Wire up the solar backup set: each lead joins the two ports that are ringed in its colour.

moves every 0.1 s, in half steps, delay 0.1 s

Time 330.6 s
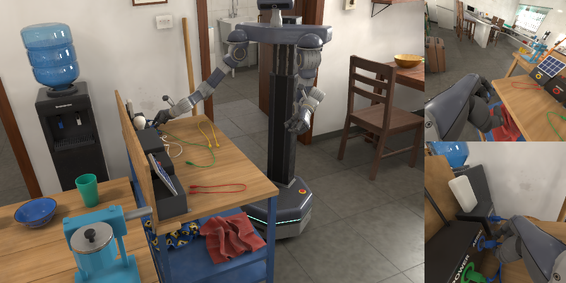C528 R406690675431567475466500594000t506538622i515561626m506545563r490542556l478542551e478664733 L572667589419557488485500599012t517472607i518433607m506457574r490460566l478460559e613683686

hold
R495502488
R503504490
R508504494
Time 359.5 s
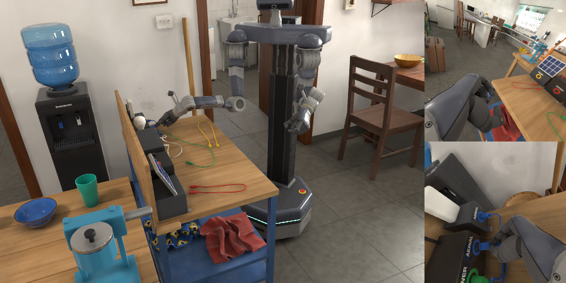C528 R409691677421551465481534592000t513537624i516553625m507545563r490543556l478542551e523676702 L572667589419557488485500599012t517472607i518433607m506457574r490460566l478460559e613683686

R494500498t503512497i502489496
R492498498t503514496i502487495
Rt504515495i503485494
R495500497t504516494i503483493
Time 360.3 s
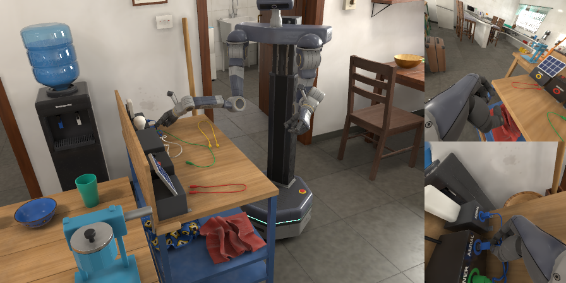C528 R409691677421551466481533592000t511539623i517552625m507545563r490543556l478542551e522676701 L572667589419557488485500599012t517472607i518433607m506457574r490460566l478460559e613683686

R493498496t504506499i500493498m500500502r500499502l501499502
R489498493m500499504r500499504l501498503
R488498491m500499505r500499504l501498503
R488500491l500499503
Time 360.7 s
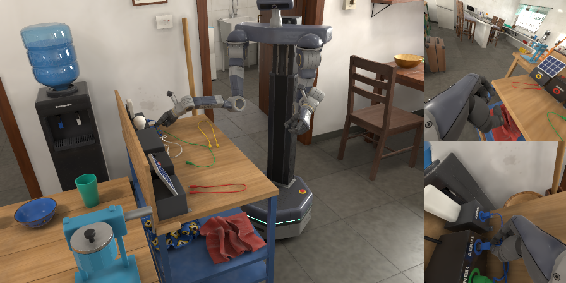C528 R408691677421551466481533592000t511539624i516553626m507544565r490542558l478541552e522675700 L572667589419557488485500599012t517472607i518433607m506457574r490460566l478460559e613683686

R486500490i501491497m500500503r500499502
R484500490
R483500487
R483500487
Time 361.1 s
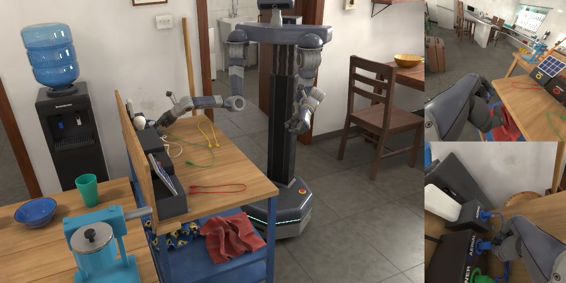C528 R407691676421551466482533593000t510540623i516554626m507544569r490541561l478540555e521675699 L572667589419557488485500599012t517472607i518433607m506457574r490460566l478460559e613683686

R481500487
R481500487
hold
R485506488t506508498i502489496
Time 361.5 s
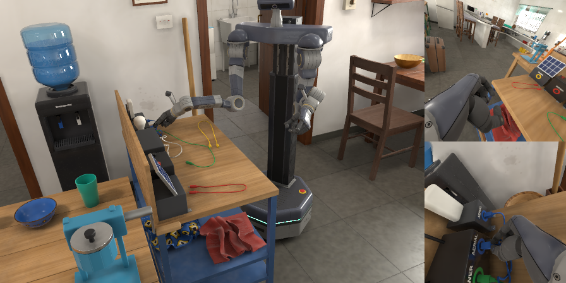C528 R407691676421551466482533593000t510540624i516554626m507544569r490541561l478540555e520674698 L572667589419557488485500599012t517472607i518433607m506457574r490460566l478460559e613683686

hold
Rt506510497i502487495m500500499r500501499
R486506490t506511497i503485495l501500499
R489504493t506512496i503484494m500500498
R493504496
R496502499t505515495i502482493m500500498r500500499l500501499
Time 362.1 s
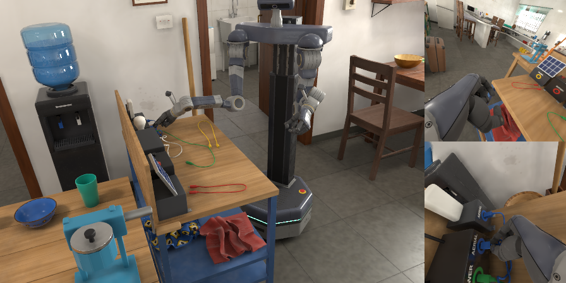C528 R407691676421551466482533593000t511540624i517553626m507544568r490542560l479540555e520674698 L572667589419557488485500599012t517472607i518433607m506457574r490460566l478460559e613683686

R498502501
Rt506517494i503481492m500501498r500501498l500501498
R498502499t506519493i503480491
Rt506520492i504479491r500501498
hold
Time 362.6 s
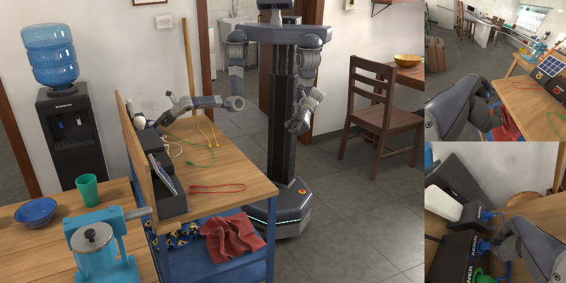C528 R407691676421551466481534592000t511539624i517551625m507545565r490542558l478541553e521675699 L572667589419557488485500599012t517472607i518433607m506457574r490460566l478460559e613683686

Rt506517494i503484493m500500499
Rt505510496i501492496m500499501r500499501l501499501
Rt504497499i499506499m500499505r500498503l501498503
Rt504488500i498516500m499498508r500498507l500498506
R500502500t504487500i498517500m499499507
